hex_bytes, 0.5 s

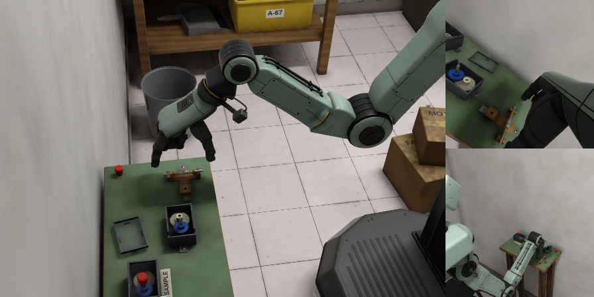R -89 872 872, 0 100 0, -99 0 -15, 71, tips 19 -5 149, 19 117 150, 8 52 89, -13 48 79. Base. Camera 932, 0 69 72, 100 0 0

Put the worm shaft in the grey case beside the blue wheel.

80F8059A680380484D630800800800800800800800800800800800800800800800
